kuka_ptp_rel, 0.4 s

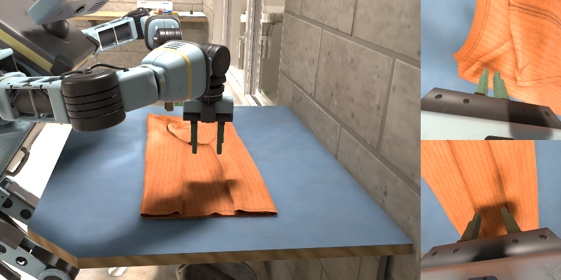R joints 138 41 -92 96 -80 94 -36, 551 -216 888, 0 1 -100, 100 0 0, 46. L joints 143 49 -99 124 -78 87 93, 431 198 863, 0 0 -100, 33 -94 0, 12. Torso joints 274. Base. Camera 542 -1269 1302, 1 94 -35, 100 0 3

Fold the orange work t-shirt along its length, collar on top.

R: PTP_REL {A1 -0.02, A2 0.14, A3 0.01, A4 0.06, A5 0.00, A6 -0.03, A7 -0.07}
L: PTP_REL {A1 0.03, A2 -0.15, A3 0.02, A4 -0.01, A5 0.03, A6 0.03, A7 0.14}
SET_base({forward -8.9, left 63.0, turn_left -2.31})
